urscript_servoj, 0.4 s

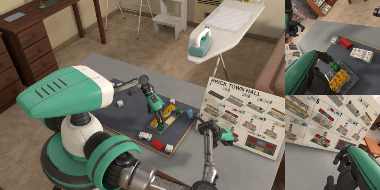R joints 72 65 -70 108 48 -68 59, 558 -289 102, 0 0 -100, 98 -21 0, 19, tips 17 23 106, 17 70 108, 6 43 74, -10 40 66, -21 39 60. L joints 49 30 -37 93 80 -90 -56, 482 85 74, 0 -1 -100, 12 99 -1, 94, tips 15 9 124, 24 -98 125, 6 -102 125, -10 -40 66, -21 -39 60. Torso joints 241. Base. Camera -217 -744 1148, 46 61 -64, 75 -65 -8
servoj([1.2520, 1.1377, -1.2246, 1.8819, 0.8306, -1.1941, 1.0381]) # right
rq_move(206) # right
set_thumb([0.017, 0.023, 0.106]) # right
set_index([0.017, 0.070, 0.108]) # right
set_middle([0.006, 0.043, 0.074]) # right
set_ring([-0.010, 0.040, 0.066]) # right
set_little([-0.021, 0.039, 0.060]) # right
servoj([0.8541, 0.5245, -0.6471, 1.6167, 1.3962, -1.5624, -0.9855]) # left
rq_move(6) # left
set_thumb([0.015, 0.009, 0.124]) # left
set_index([0.024, -0.098, 0.125]) # left
set_middle([0.006, -0.102, 0.125]) # left
set_ring([-0.010, -0.040, 0.066]) # left
set_little([-0.021, -0.039, 0.060]) # left
set_torso([0.241])
set_base([0.000, 0.000, 0.0000])

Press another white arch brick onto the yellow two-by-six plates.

rq_move(205) # right
set_thumb([0.018, 0.023, 0.107]) # right
set_index([0.017, 0.071, 0.108]) # right
set_middle([0.006, 0.043, 0.075]) # right
set_ring([-0.010, 0.040, 0.067]) # right
servoj([0.8914, 0.4908, -0.7109, 1.6117, 1.4967, -1.7302, -1.2253]) # left
rq_move(109) # left
set_thumb([0.015, -0.012, 0.124]) # left
set_index([0.024, -0.077, 0.125]) # left
set_middle([0.006, -0.081, 0.125]) # left
set_ring([-0.010, -0.040, 0.065]) # left
set_little([-0.021, -0.039, 0.059]) # left
